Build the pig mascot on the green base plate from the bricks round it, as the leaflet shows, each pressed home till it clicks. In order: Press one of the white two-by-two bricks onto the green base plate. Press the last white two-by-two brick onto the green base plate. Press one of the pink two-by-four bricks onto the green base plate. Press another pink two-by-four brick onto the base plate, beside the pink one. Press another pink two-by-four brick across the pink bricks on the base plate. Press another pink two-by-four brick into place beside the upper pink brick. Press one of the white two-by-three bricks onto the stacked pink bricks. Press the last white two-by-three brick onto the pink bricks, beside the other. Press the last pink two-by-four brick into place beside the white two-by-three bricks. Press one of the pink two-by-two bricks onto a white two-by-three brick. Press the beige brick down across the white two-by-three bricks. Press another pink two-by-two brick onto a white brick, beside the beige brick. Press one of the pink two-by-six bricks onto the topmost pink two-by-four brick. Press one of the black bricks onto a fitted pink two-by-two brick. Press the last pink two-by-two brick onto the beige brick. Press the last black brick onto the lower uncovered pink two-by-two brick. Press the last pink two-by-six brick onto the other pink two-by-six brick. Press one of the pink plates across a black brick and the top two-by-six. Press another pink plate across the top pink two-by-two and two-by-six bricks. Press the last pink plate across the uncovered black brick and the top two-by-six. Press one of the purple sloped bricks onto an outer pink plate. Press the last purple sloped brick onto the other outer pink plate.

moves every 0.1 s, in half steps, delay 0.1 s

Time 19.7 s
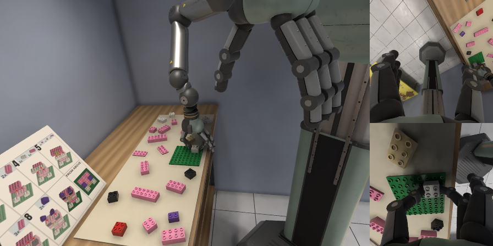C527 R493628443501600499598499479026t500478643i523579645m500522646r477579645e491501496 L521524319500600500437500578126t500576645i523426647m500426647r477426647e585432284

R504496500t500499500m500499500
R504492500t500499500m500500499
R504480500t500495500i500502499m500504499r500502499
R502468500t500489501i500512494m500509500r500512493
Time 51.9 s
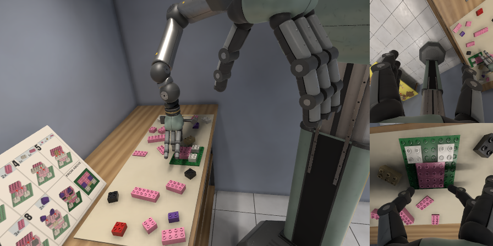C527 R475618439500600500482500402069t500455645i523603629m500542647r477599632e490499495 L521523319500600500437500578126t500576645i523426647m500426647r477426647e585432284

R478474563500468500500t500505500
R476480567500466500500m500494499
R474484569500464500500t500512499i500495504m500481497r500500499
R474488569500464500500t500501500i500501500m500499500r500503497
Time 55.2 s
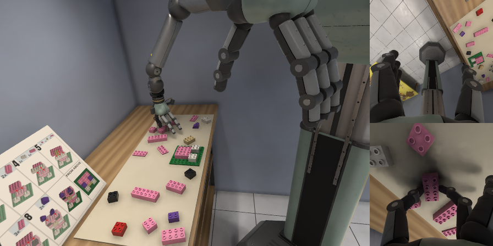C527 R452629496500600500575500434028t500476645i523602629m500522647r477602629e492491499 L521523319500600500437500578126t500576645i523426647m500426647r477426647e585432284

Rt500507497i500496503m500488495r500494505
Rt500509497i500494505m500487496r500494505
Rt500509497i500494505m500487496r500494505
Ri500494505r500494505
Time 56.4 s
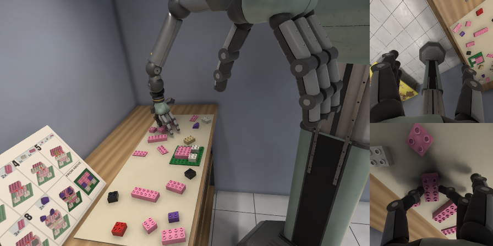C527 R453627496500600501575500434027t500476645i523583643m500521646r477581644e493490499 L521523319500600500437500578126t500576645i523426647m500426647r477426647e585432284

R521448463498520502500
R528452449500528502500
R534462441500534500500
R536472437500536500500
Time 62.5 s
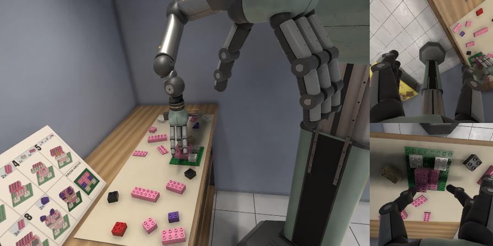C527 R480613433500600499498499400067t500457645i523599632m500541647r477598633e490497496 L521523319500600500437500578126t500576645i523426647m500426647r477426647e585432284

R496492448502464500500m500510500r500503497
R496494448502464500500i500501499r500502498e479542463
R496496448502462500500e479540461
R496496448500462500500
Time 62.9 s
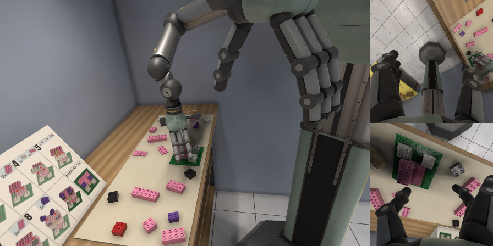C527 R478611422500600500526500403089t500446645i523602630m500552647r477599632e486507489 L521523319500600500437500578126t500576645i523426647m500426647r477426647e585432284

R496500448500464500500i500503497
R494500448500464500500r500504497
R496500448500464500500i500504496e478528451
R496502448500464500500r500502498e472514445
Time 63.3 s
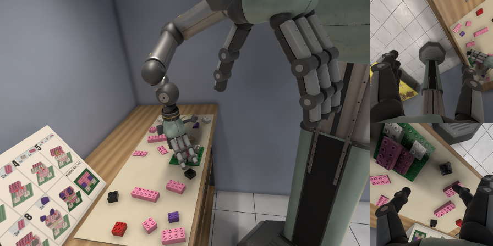C527 R477611411500600499552499415089t500446645i523600631m500553647r477602630e482515481 L521523319500600500437500578126t500576645i523426647m500426647r477426647e585432284

R494504448500464502500i500502498e470506445
R496504448500462502500e472504445
R496506448500462500500e472500443
R496510450500464500500e478504443
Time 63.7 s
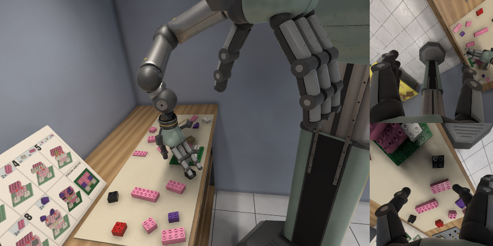C527 R475613399500600500574500433090t500445645i523599632m500553647r477603629e476517470 L521523319500600500437500578126t500576645i523426647m500426647r477426647e585432284

R497516454500468500500e486514448
R497522460500472500500
R499522474500480500500
R502518488
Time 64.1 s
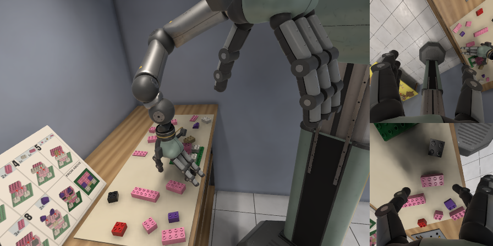C527 R474617390500600500588500452090t500445645i523599632m500553647r477603629e473519459 L521523319500600500437500578126t500576645i523426647m500426647r477426647e585432284

R502510496
R502502500
hold
hold
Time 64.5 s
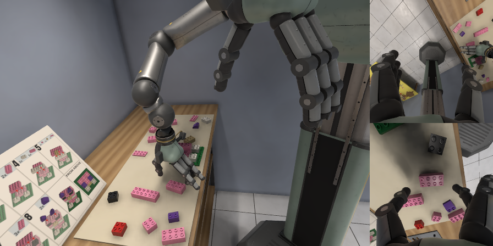C527 R474619389500600500589500454090t500445645i523599632m500553647r477603629e473521457 L521523319500600500437500578126t500576645i523426647m500426647r477426647e585432284

hold
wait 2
R504514502t500504500m500498500
R506528504t500507500m500495500
R506534502t500510500m500491500
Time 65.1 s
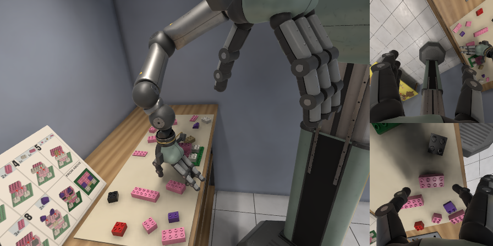C527 R474621389500600500588500453088t500447645i523599632m500552647r477603629e473521457 L521523319500600500437500578126t500576645i523426647m500426647r477426647e585432284

R504534500t500510500m500489500
R504526500t500508500m500489500
R502516502t500506500m500489500
R502506500t500505500m500490500
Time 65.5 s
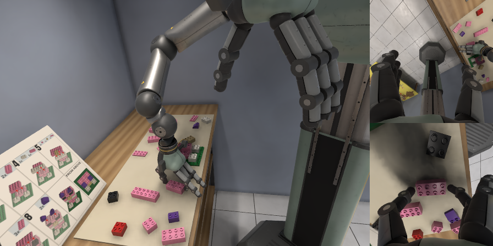C527 R474628389500600500588500453066t500456645i523599632m500540647r477603629e474525456 L521523319500600500437500578126t500576645i523426647m500426647r477426647e585432284

Rt500506500m500495500
Rt500500499m500498499
Rt500503500i500502498m500493499r500498502
Rt500507499i500499501m500488497r500494505
Rt500509499i500496503m500486497
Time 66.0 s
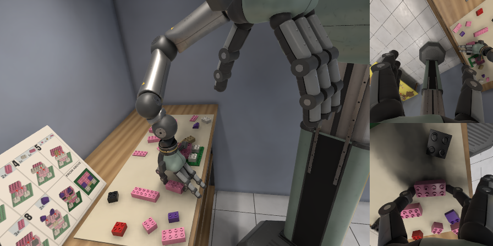C527 R474629389500600500588500453060t500458645i523599633m500536647r477602630e475525456 L521523319500600500437500578126t500576645i523426647m500426647r477426647e585432284

Ri500494505r500494505
Rt500511499i500494505m500487498r500494505
Ri500493505r500494505
Ri500496503r500493505
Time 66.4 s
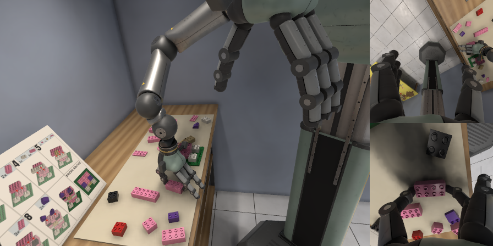C527 R474629389500600500588500453059t500458645i523593637m500535646r477595636e475525456 L521523319500600500437500578126t500576645i523426647m500426647r477426647e585432284

R502494500
R502482500
R504466504500498502500i500500499m500486498r500497502
R505452520500496502500
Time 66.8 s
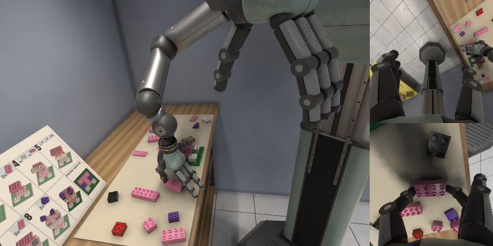C527 R474626390500600500589500454059t500459645i523589640m500535647r477589640e474524456 L521523319500600500437500578126t500576645i523426647m500426647r477426647e585432284

R507444542500492500500
R510448566500488498500t500509499i500494503
R513456586500486500500
R515468596500484500500i500493504
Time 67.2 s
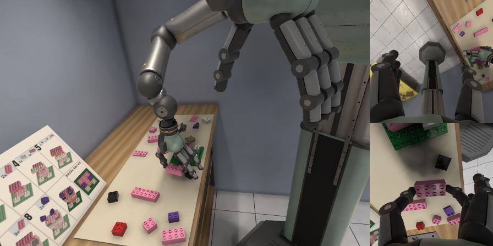C527 R476615401500600500592500460059t500459645i523586641m500535647r477587641e475517466 L521523319500600500437500578126t500576645i523426647m500426647r477426647e585432284

R515480598500484500500i500494503
R513490596500484500500
R513498592500484498500
R512508574500488498500
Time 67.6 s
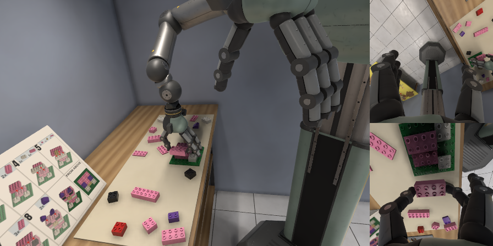C527 R478612422499600500596500472059t500459645i523579645m500535647r477587641e482505485 L521523319500600500437500578126t500576645i523426647m500426647r477426647e585432284

R510516556500490500500
R505526530
R502532512
R502528502
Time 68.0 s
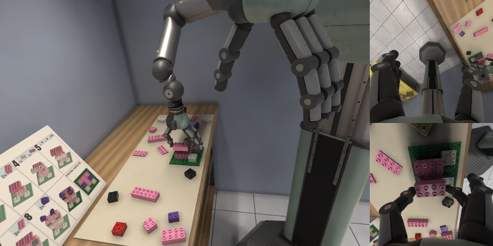C527 R480617432500600500597500478059t500459645i523579645m500535647r477587641e486499492 L521523319500600500437500578126t500576645i523426647m500426647r477426647e585432284

R502516498
R502506500
hold
R504498500
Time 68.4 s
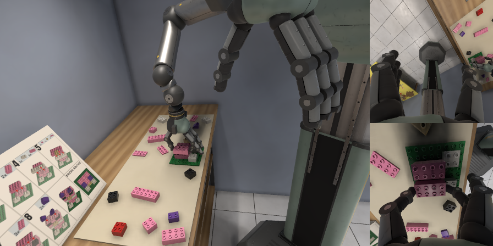C527 R479620432500600500597500477059t500459645i523579645m500535647r477587641e486502491 L521523319500600500437500578126t500576645i523426647m500426647r477426647e585432284

hold
Rt500513498i500501500m500481496r500501499
Rt500524495i500503498m500465489r500503498
Rt500535489m500450477r500502499
Rt500535489i500500499r500499501
Rt500536489i500498501m500449476r500498501
Rr500500499
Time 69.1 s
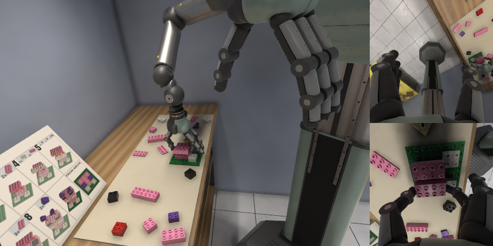C527 R480620432500600500597500477056t500460644i523581643m500535647r477589640e486502491 L521523319500600500437500578126t500576645i523426647m500426647r477426647e585432284

Rr500501499
hold
hold
R502500504
R502502508
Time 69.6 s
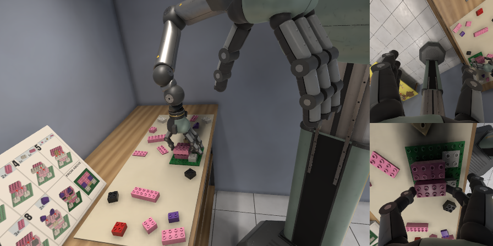C527 R480620432500600500597500477056t500461644i523579645m500535647r477584643e486502491 L521523319500600500437500578126t500576645i523426647m500426647r477426647e585432284

R504502508
R504502506
R502504504
R502506500
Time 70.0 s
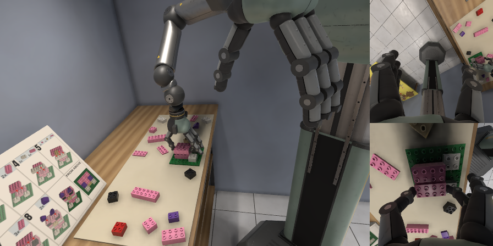C527 R480621433500600500597500477056t500461644i523579645m500535647r477584643e486501492 L521523319500600500437500578126t500576645i523426647m500426647r477426647e585432284

R504508500
R504512500
R504516500
R504520500
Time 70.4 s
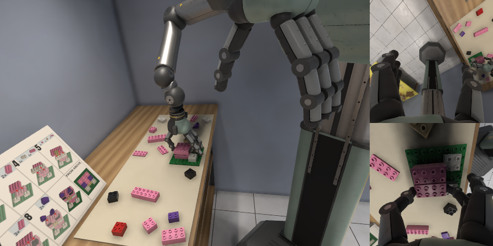C527 R480622434500600500597500477056t500461644i523579645m500535646r477584643e486502491 L521523319500600500437500578126t500576645i523426647m500426647r477426647e585432284

R504524500
R504524500
R504524500
hold
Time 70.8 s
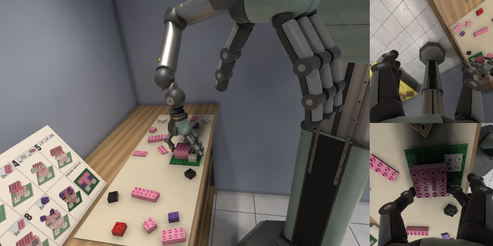C527 R480623434499600500597501477056t500461644i523579645m500535646r477584643e486503491 L521523319500600500437500578126t500576645i523426647m500426647r477426647e585432284

hold
R502516500t500528494i500499500m500460486r500504498
R502508500t500510499m500485498r500501499
R502504500t500499500i500501500m500500501r500499500
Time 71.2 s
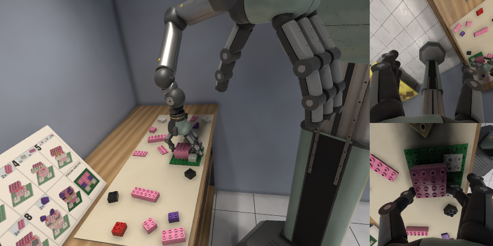C527 R480623434500600500597500477057t500460644i523578645m500534645r477586642e486503491 L521524319500600500437500578126t500576645i523426647m500426647r477426647e584432284

R504500500i500501500r500499501
R504496500t500499500m500500501r500497502
R504492500t500499500
R502488500t500498500i500504498m500503500r500503499
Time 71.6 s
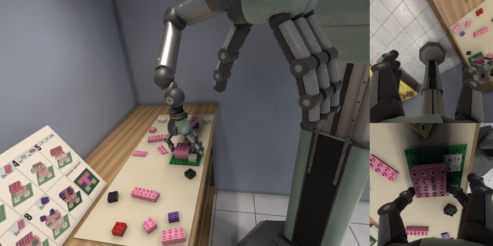C527 R480623434500600500597500477061t500458644i523579645m500537646r477584643e486502491 L520523319500600500437500578126t500576645i523426647m500426647r477426647e585432284

R502482498t500494500i500510494m500508500r500510494
R502478498t500493501i500514492m500510500r500512492
R502476500t500496501i500514492m500506500r500508494
R502478500t500499500i500511492r500510492
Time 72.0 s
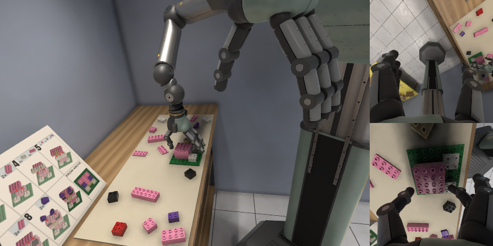C527 R480619434500600500597500477074t500453645i523589639m500544647r477592638e487501492 L521523319500600500437500578126t500576645i523426647m500426647r477426647e585432284

R502484500t500501500i500510493r500509493
R504492500i500505496
Rt500501500i500506495
Rr500502498
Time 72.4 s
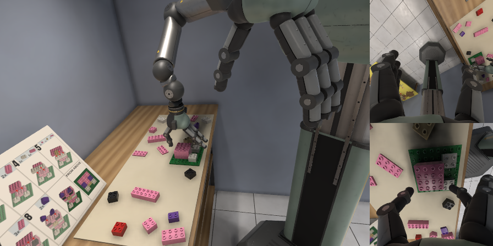C527 R480616434500600500597500477075t500453645i523599632m500545646r477601631e487499493 L521523319500600500437500578126t500576645i523426647m500426647r477426647e585432284

hold
R502496502m500498500r500502498
R498486510500496500500t500504500m500495500
R495476522500492500500t500505500m500495500
R487474542500486500500t500505500m500495500
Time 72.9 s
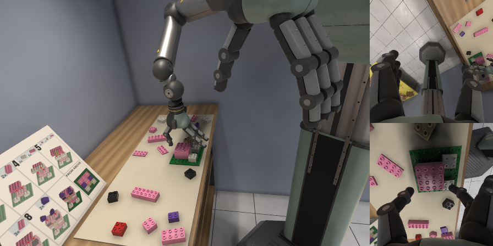C527 R479615435500600500598500479072t500454645i523602630m500544646r477600631e488498494 L521523319500600500437500578126t500576645i523426647m500426647r477426647e585432284

R480474563500478500500t500505500m500495500
R475478583500472500500t500501500m500498500
R469482593500468500500t500509499i500499501m500487498r500501499
R467486597500468500500t500501500i500500499m500499500r500502498
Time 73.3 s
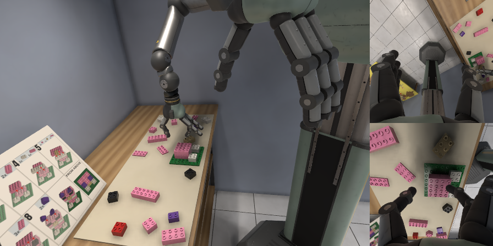C527 R475610448500600500600500494062t500458645i523602630m500538646r477600631e493487500 L521523319500600500437500578126t500576645i523426647m500426647r477426647e585432284

R469490597500468500500t500504500m500494500e531466521
R469494597500466500500t500499501m500505501r500504496
R467496597500466502500i500504496
R469498599500466500500t500499500i500504496
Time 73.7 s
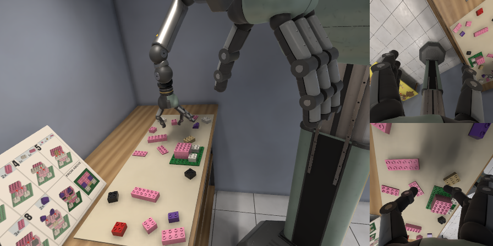C527 R467609469500600500598500519054t500462645i523599632m500533646r477599632e500479504 L521523319500600500437500578126t500576645i523426647m500426647r477426647e585432284

R469498597500466500500i500504496
R467500597500468500500
R469504595500468500500
R469508595500466500500
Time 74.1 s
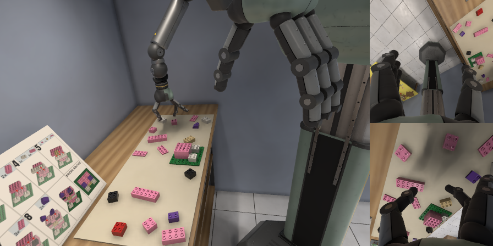C527 R460609491500600500590500543058t500461645i523599633m500537647r477600632e502475505 L521523319500600500437500578126t500576645i523426647m500426647r477426647e585432284

R469510595500466502500i500504496
R469512591500470502500
R473518587500472500500
R478524571500476500500i500504496
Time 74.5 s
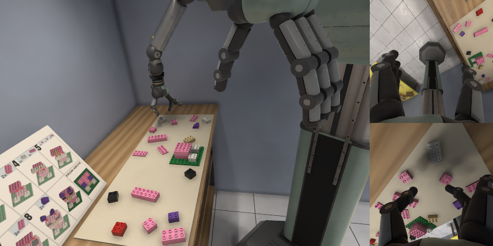C527 R452612512500600499577500564058t500461645i523598633m500537647r477600632e499478504 L521523319500600500437500578126t500576645i523426647m500426647r477426647e585432284

R484526551502482502500
R493522528502490502500
R500518512
R502508502500498502500i500504496
